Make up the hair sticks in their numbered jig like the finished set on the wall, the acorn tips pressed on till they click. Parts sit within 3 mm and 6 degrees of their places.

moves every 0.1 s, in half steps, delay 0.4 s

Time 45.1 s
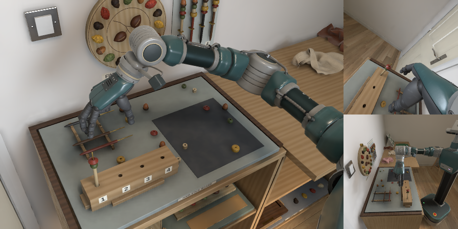C542 R469643402500600500408500460080t515501625i523594626m506598625r490540566l479539560e567623434

R553536594500536500500t500510500i500488500m500488500
R553536594501538499500t500509500i500488500m500488500
R553536594501540499500t500509500i500495500m500489500
R551534592501540501500t500502500i500495500m500495500
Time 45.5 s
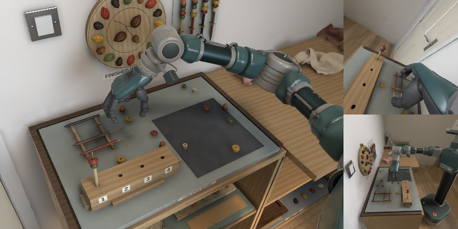C542 R479650421500600499402500478052t515515624i523580625m506583625r490540566l479539560e582626440

R551534590501540501500t500503500m500496500e557506506
R551532590501540499500t500501499m500498499e551504503
R551532590501540499500t500507499i500496499m500496499r500500498l500500498e544502502
R551532592500540500500t499500500i500499500m500499500r500500501l500499500e537506501
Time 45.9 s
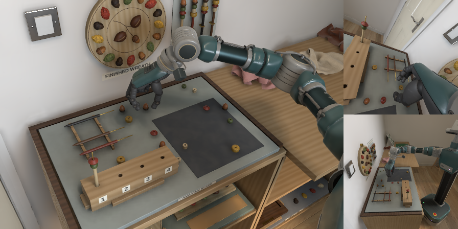C542 R490658441500600499400500506028t515525624i523569626m506568626r490540566l479539560e596629443

R551530595501540501500t500503500i500498500m500498500r500500499l500500499e535504500
R553532594501538499500t500499500i500502500m500501500r500500501l500500501
R554532595501536499500m500501500
R554532595500534500500t500499500
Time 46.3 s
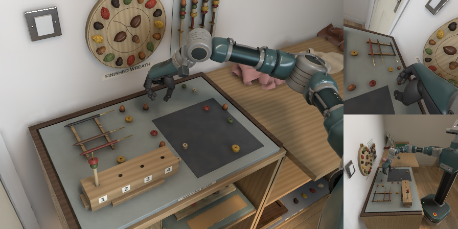C542 R500665460500600499406500533021t515529624i523564625m506565625r490540565l479539559e606630443

R554528595501530501500
R550526588503526500500l501500500
R543520577503520500500
R536516562
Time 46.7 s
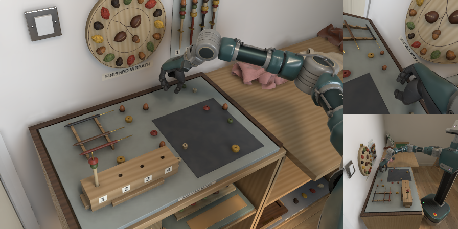C542 R510672480500600499418500557022t515529624i523566625m506565625r490540566l478539559e611631443

R529510548
R517506526500500500500
hold
hold
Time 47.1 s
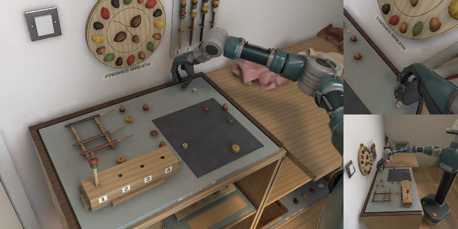C542 R520677498500600500429500570023t515528624i523566625m506566625r490540566l479539559e612632443

hold
R493514496
R487530496e482502502
R490538496e486506501
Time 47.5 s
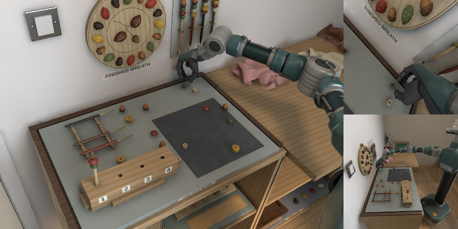C542 R523679503499600499429500570023t515528624i523566625m506566625r490540566l479539559e612633443

R497528497t500501500i500498500m500498500
R501520496t500504500i500496500m500496500
R500512497m500496500
R500504497i500496500m500496500
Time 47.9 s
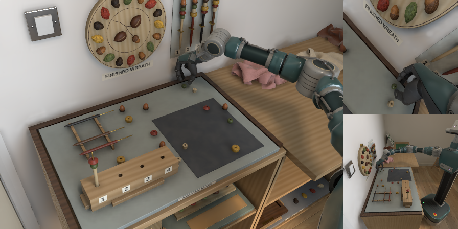C542 R521683503500600499429500570023t515528624i523566625m506566625r490540566l479539559e610633443

R500500497t500503500i500496500m500496500
Ri500496500m500496500
Rt500499500i500501500m500495500
Rt500501500i500499500m500499500
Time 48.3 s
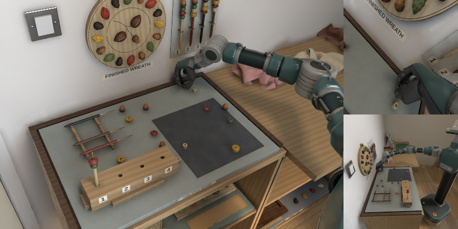C542 R521687503500600500429500570016t515531624i523562625m506562625r490540566l479539559e610634443

Rt501506499i500497499m500499499r500500499l500500499
Rt501511497i499495498m500498498r500500497l500500497
Rt501513496i499495498m500496497l501500497
Rt501511497r500500497
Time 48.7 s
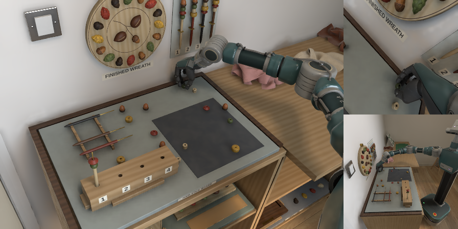C542 R521687503499600500429500570014t515531624i524561625m506558626r490540566l479539559e610634443

Ri499494499m500495498r500500497l501501498
Rl500500498
R500496497r500500497l500500498
R501488496r500501497l500500498
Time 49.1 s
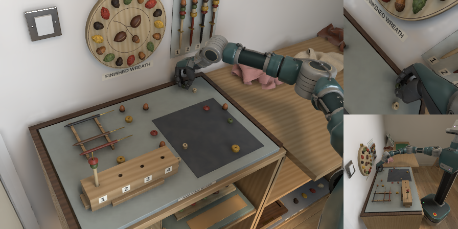C542 R521687503500600499429500570011t515533624i524560625m506559624r490540563l479539557e610634443

R498472490
R492454479m499496499r500501497l500501498
R478442456
R467440432501498499500
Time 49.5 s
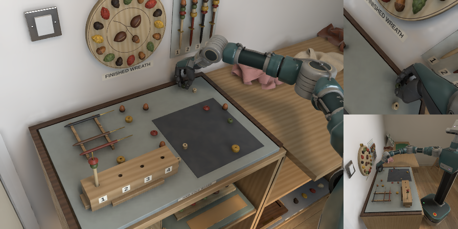C542 R521686503500600499429500570011t515533624i524560626m507558624r490540560l479539554e610634443

R458440416501496499500i499494498r500501499l500501499
R456444409500494500500t500505498i500497499m500497499l500501499
R453448406500494500500t500503499r500502499l500501499
R454452405500494500500t499496503i501499502m501499502r500499510l501498508e473484503
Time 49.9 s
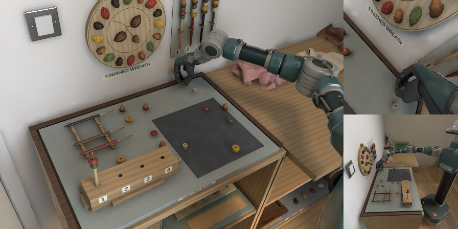C542 R518678497499600500429500570007t515536623i523558625m506557624r490541557l478540552e610632443

R453454403500494500500m501499502r500498510
R453456403497492500500t499497503i500497501m500498502
R451458402497492500500t500503501i500496500
R459466417500494500500t500502500i500498499m500499500
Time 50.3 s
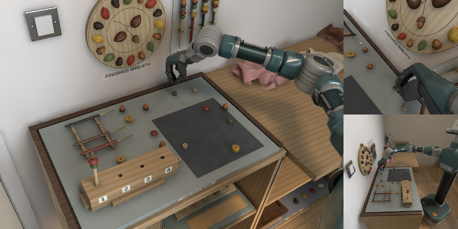C542 R509667479500600501426500567000t516543621i523554624m506553623r490542556l478541551e607629443

R478480450t501506498i499496498m500497498r500500499
Rt501508497i499495498m500495498r500500497l500500498
Rt501507498m500496499
Rt501505499i500500499m500498500r500500497l501500497
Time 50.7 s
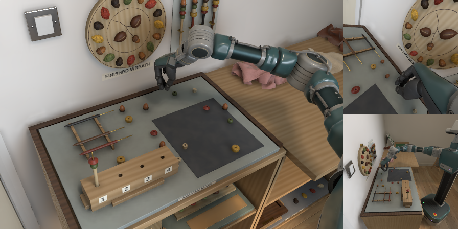C542 R499658460500600500423500564000t515540625i524552626m506551626r490540566l479539559e600627443

Rt501504499i500501500m500499499r500500497l500500498
Ri500502500m500500499r500501499l500501499
hold
Rt501505499r500500501l500500501
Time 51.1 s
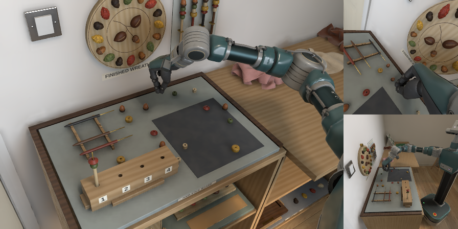C542 R498657457500600500422500563000t514540625i523547625m507549625r490540564l479539558e599627443

Rm499498500
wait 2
Rt500504498i501502500m500499499
Rr500500501
hold
Rt501505498i500501500
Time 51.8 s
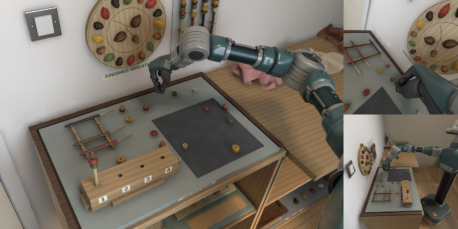C542 R498657457500600500422500563000t514540625i523548625m506550625r490540563l479539557e599627443

R501498499r500501499
R509510517t501502500i501505501m500502500r500501500
R522522539500502500500t500494500i502511502m500509501r500500501l500500501
R533538562500504500500t500488500i502517501m500513500l500500502
R538544575500506500500t500488500i501515500m500513500r499500502
R542550584500510500500i499506498r499500502
R542550584500510500500t501497500i499505499r500500502
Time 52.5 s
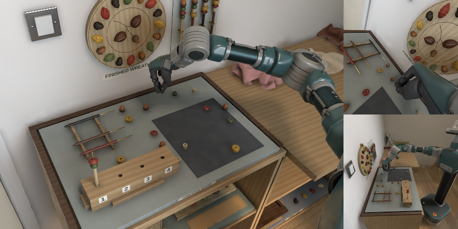C542 R499658459500600500422500563000t514540624i523549625m506551625r491541563l479539557e601628443

R541550580501508501500l501500501
R536546570501506501500
R530538557500506500500e506504500
R523528543
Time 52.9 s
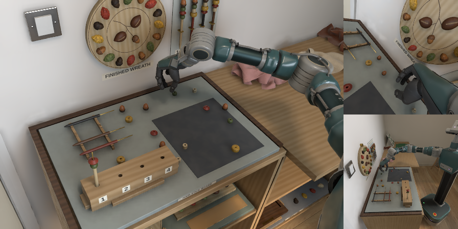C542 R506668475500600499426500567020t514528624i524562625m506565625r490540565l478539559e607631443

R514516523
hold
hold
hold
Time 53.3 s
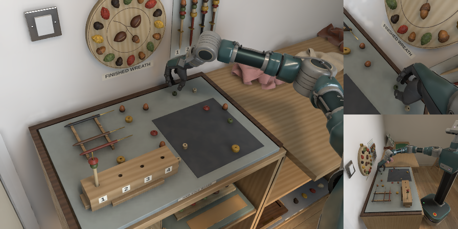C542 R513677489500600499429501570022t515528624i524565625m506565625r490540566l479539560e609632443

hold
hold
R498498496
R497496494
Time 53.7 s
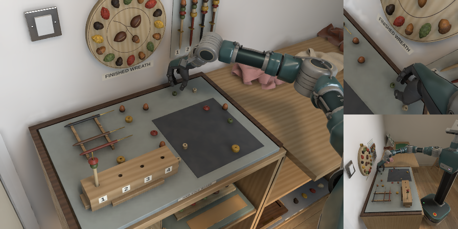C542 R514678491500600499429500570022t515528624i524565625m506565625r490540566l479539560e609633443

hold
R500498497
hold
R500500497
R496514499
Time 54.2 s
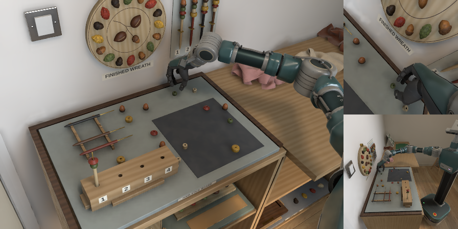C542 R513678491500600499429500570022t515528624i524565625m506565625r490540566l479539560e609633443

R490530499
R492538500
R497532500t500502500i500498500m500498500
R501522499t500505500i500495500m500495500
R501512496i500495500
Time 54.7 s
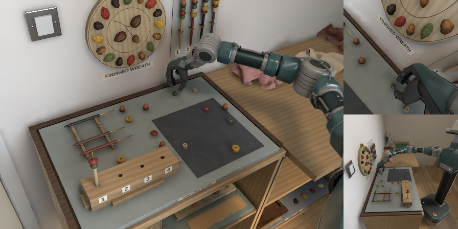C542 R512681491500600499429500570022t515528624i524565625m506565625r490540566l479539560e608634443

R500506497t500504500i500495500m500495500
Rt500499500i500499500m500495500
Rm500495500
Rm500495500
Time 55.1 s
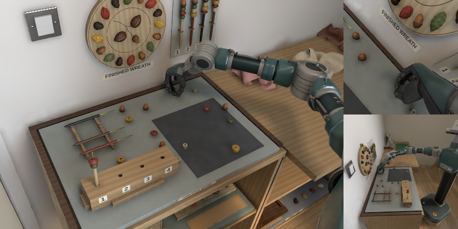C542 R512687492500600499429500570015t515531624i524562626m506562625r490540566l479539560e607636443

R501502496t500503500i500498500m500500499
Rt501508498i500496499m500499499r500500498l500500499
Rt501512497i499494498m500498498r500500497l500500497
Rt501512496m500496498
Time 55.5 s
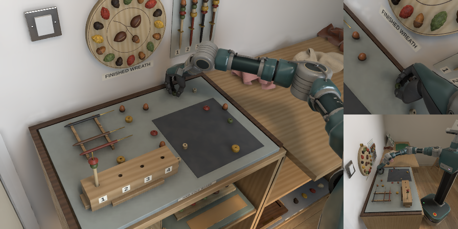C542 R512687492499600499429500570013t515530624i524561626m506557626r490540566l479539560e607636443

Rt501511497i499494498m500495498r500500497l501500497
Ri499493498r500500497l501500498
Rl501500498
R501498496r500500497l500500498
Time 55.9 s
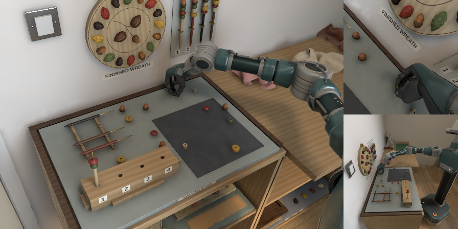C542 R512687492499600499429500570010t515533624i524560625m506557625r490540564l479539557e607636443

R501492496
R500474492r500500497l500500498
R494456483
R482442460501498501500m500497499r499501498l500501498
R471436436501496501500
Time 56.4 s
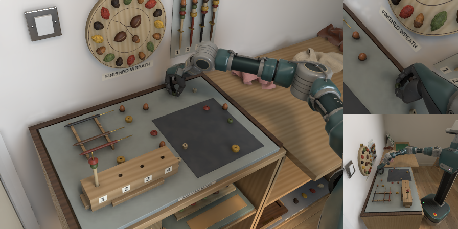C542 R512687492500600499429500570010t515533624i524560625m506556625r491540560l479540555e607636443

R462436420500496500500
R458440413500494500500r500501499l500501499e473480503
R457446407499494499500
R459448406500494500500
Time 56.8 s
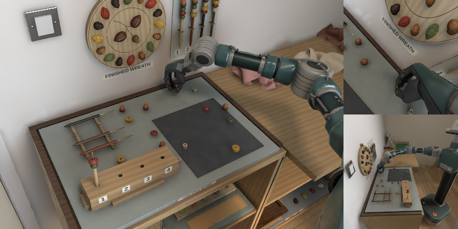C542 R509678486499600500428499570010t515533624i524560626m506556625r490541558l479540552e607633443

R457450404500492500500t502510497r500501499l500501499
R456454406500492500500
R454454405500492500500
R456456403500492500500e449480494
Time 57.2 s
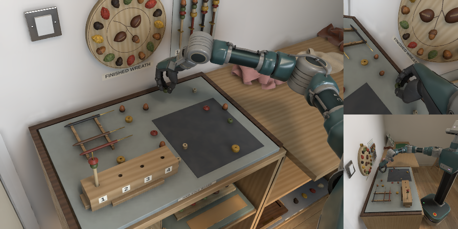C542 R501666469499600500426500567010t515533624i524560626m506556625r490541557l478541551e601630443

R456458403500490500500
R456460403499490499500
R454462402499492499500
R453462400500492500500
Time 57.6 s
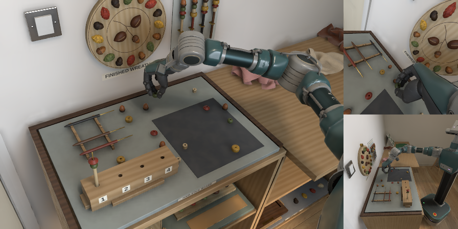C542 R492657450499600500422499563010t515533624i524560626m506556625r490542556l478542551e592627442

R454464399500492500500e432476476
R456466400500492500500
R454468402500492500500
R453472400500492500500
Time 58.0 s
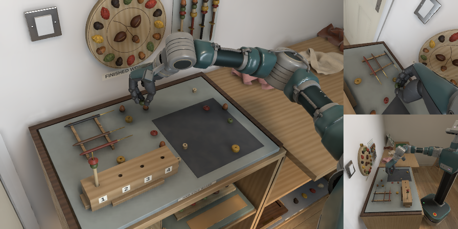C542 R483649431500600500419500558010t515533624i524560626m506556625r490542556l478542551e579623439

R453474398500492500500
R454476399500494500500e431478454
R459480406500496500500e435480452
R462486417500496500500e443484453
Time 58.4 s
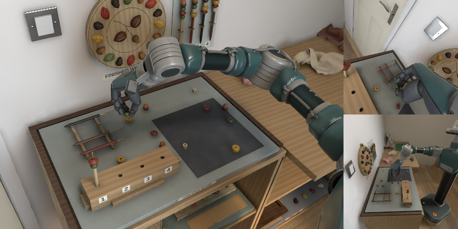C542 R474643411500600500415500553010t515533624i524560626m506556625r490542556l478542551e564619432

R468492431e457488461
R475496445
R487496467500500503500
hold
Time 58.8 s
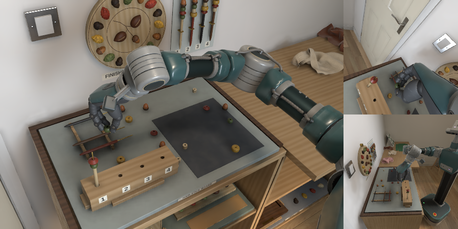C542 R465638391501600500413501550010t515533624i524560626m506556625r490542556l478542551e551615423

hold
R501500499
hold
hold
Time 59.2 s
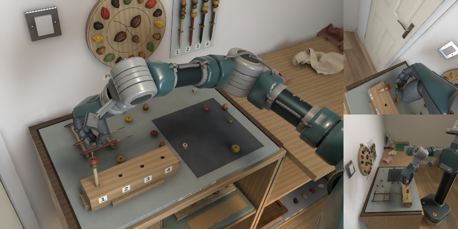C542 R460638382500600500413500549010t515533624i524560626m506556625r490542556l478542551e547613418

hold
R501500496
hold
hold
hold
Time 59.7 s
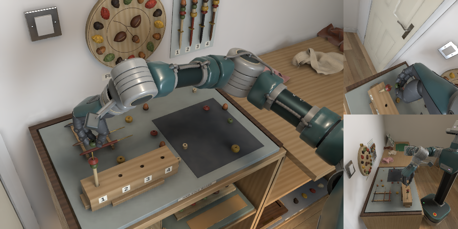C542 R460638382499600500413500549010t515533624i524560626m506556625r490542556l478542551e547613418

R497508492501500499500
R494518489
R495520490
R500516494
R503514497
R501516499
R500510497
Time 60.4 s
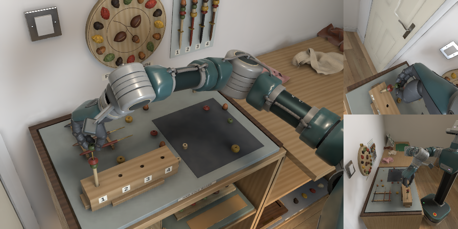C542 R459641381500600500413500549010t515533624i524560626m506556625r490542556l478542551e545615417

hold
Ri498492497m500498499r500501500
hold
hold
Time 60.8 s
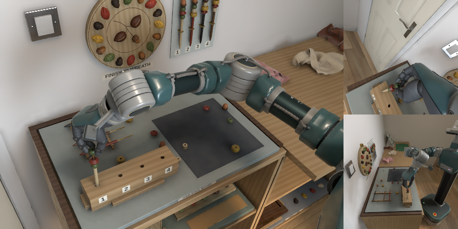C542 R459643381500600500413500549010t515533624i524560626m506556625r490542556l478542551e546616418

hold
hold
R500510497
R500518497
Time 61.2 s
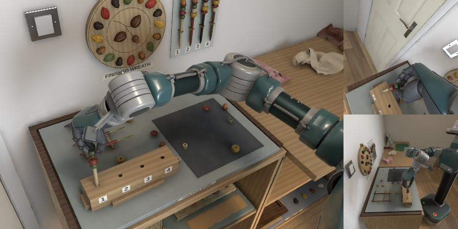C542 R459643381500600500413500549010t515533624i524560625m506556625r490543556l478542551e545616418

R500522497
R501516496t501508498i499494498
R501510496t500503500i500498500m500499500
Rt500499500i500501500m500501500
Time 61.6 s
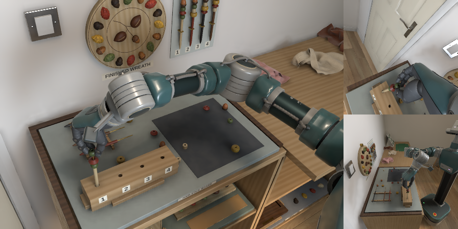C542 R459645381500600500413500549010t515533624i524560625m506556625r490543556l478542551e545617418

R501502499t500499500i500501500m500502500
Rt500498500i500502500m500502500
Rt500498500i500502500m500503500
Rt500496500i500504500m500504500
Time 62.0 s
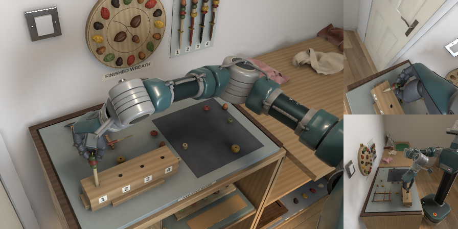C542 R459648380500600500413500549011t515532625i524561626m506556625r490543556l478542551e546619418

Rt500497500m500504500r500500501l500500501
Rt500499500m500505501r500498503l500498504
Rr500497504l500499503
Rm500503500r500499505l500499504
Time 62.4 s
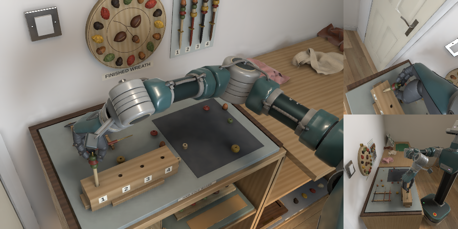C542 R459648381500600500413500549017t515529624i524563626m506560625r490543556l478542551e546619418

R500488497t500499500i499501500m500503500r500499503
R500462497r500500502l501498504
R502444510i500501500r500500502l501498503
R506446541500502500500r500500502l501499503
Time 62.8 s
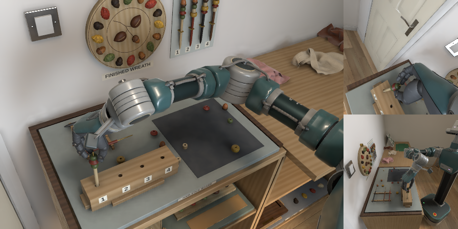C542 R459648381500600500413500549022t515528624i524566626m506565626r490541560l478541554e546619418

R511470575500506500500r500500502
R512504597500508500500r500500502e543508539
R512534603500508500500r500500502l500500501e544520540
R512550603500510500500e546528539
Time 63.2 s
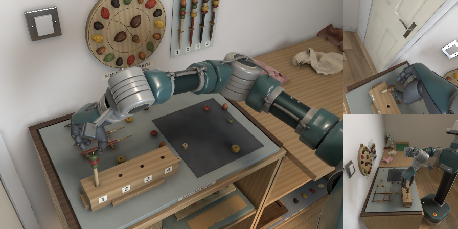C542 R459639384500600500413500549024t515527624i524567626m506567625r490541563l479539558e547615419

R512554600500510500500
R512556600500512500500
R513560598500512500500
R512560597501512501500
